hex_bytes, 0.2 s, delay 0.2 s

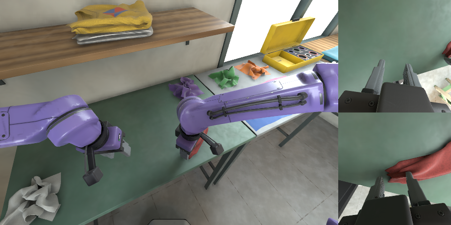R 69 483 257, 4 100 6, 54 -7 84, 46. L -149 407 208, 14 97 20, 99 -15 4, 41. Base. Head 0 48. Camera 519, 0 74 67, 100 0 0

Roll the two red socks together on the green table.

8017FD81F80080080082380080080080080080091A800800800800800
